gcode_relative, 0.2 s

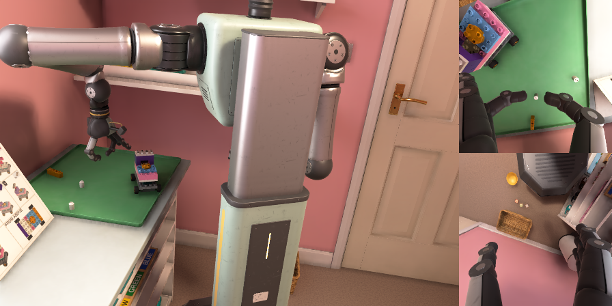R 348 -157 92, 0 0 -100, 0 100 0, 126, tips 0 -75 145, 23 74 147, 0 74 147, -23 74 147. L 301 399 146, 2 -3 -100, -68 73 -4, 25, tips 0 22 129, 23 -99 132, 0 -20 131, -23 -102 130. Base. Camera -959 452 716, 85 -34 -39, -33 -94 9

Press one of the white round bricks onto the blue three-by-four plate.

T2 G91 G1 X-21.8 Y32.1 Z-24.4 A-0.7 B-0.2 C-3.4 S25.3
T2 M100 (index) 0.0 -1.6 -1.4
